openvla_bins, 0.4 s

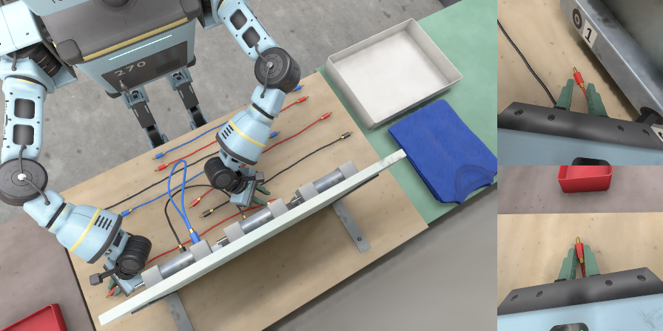R -399 369 908, -50 67 55, -70 -69 20, 15. L 51 104 974, 63 40 66, -27 92 -30, 25. Base. Camera 1853, 3 -30 -95

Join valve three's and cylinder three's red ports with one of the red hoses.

128 128 128 128 128 128 0 143 134 138 128 125 126 75 128 128 128
